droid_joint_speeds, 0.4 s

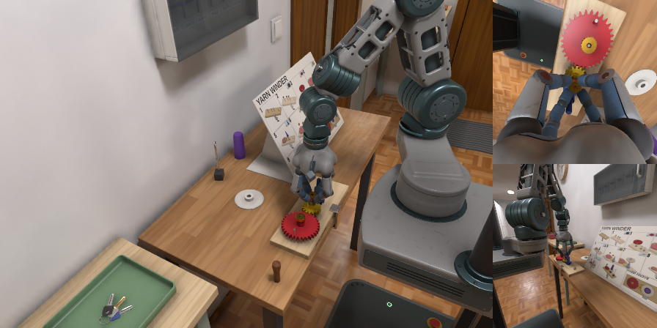R joints 70 -111 13 136 0 31 69, 324 23 848, 0 0 -100, 88 -47 0, 19, tips 0 -19 157, 20 0 156, 0 19 157, -18 0 157. Torso joints 578. Base. Camera 56 713 1500, 45 -66 -60, -85 -52 -7

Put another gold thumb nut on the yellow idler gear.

[-0.02, 0.01, 0.12, 0.02, 0.00, -0.13, 0.01, 0.97, 0.000, 0.000, 0.000, 0.000, 0.000, 0.000, 0.000, 0.000, 0.000, 0.000, 0.000, 0.000, 0.000, 0.000, 0.000, 0.000]
